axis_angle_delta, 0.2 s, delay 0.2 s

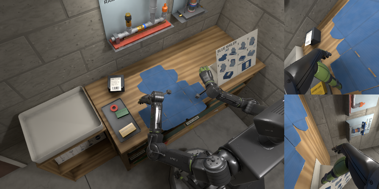R 530 -256 913, 29 -65 -70, 92 -1 39, 96, tips 15 -12 123, 21 106 124, 4 106 125, -13 107 122, -28 104 102. L 557 204 865, -22 12 -97, -98 -1 22, 96, tips 15 12 123, 21 -106 124, 4 -106 125, -13 -107 122, -28 -104 102. Base. Camera 98 551 1990, 43 -28 -86, -53 -85 0

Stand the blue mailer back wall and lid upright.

right position: 1.1 0.5 -3.5; rotation: 0.63 0.77 -0.06 19.9; thumb: 0.0 0.0 0.0; index: 0.0 0.0 0.0; ring: 0.0 0.0 0.0
left position: 0.0 0.0 0.0
base: 0.0 0.0 0.0
